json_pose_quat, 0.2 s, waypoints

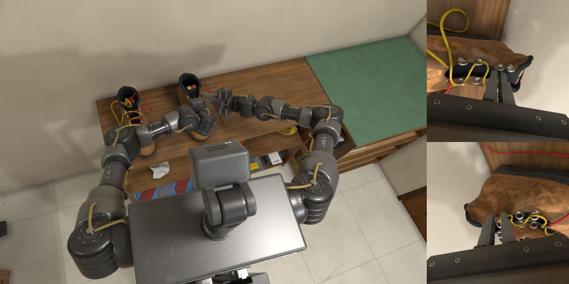R 647 -157 147, 63 63 -46, -63 5 -78, 12. L 625 -90 158, 82 0 -57, 57 7 82, 4. Base. Camera -26 91 1196, 39 -19 -90, -24 -97 10
{"right": {"position": [0.647, -0.157, 0.147], "rotation": [0.513, -0.685, 0.512, -0.073], "gripper": 0.012}, "left": {"position": [0.625, -0.090, 0.158], "rotation": [0.341, 0.603, 0.648, 0.315], "gripper": 0.004}, "base": [0.000, 0.000, 0.000]}

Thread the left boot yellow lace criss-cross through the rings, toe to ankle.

{"right": {"position": [0.645, -0.157, 0.148]}, "left": {"position": [0.620, -0.082, 0.161], "rotation": [0.336, 0.597, 0.655, 0.319], "gripper": 0.000}}
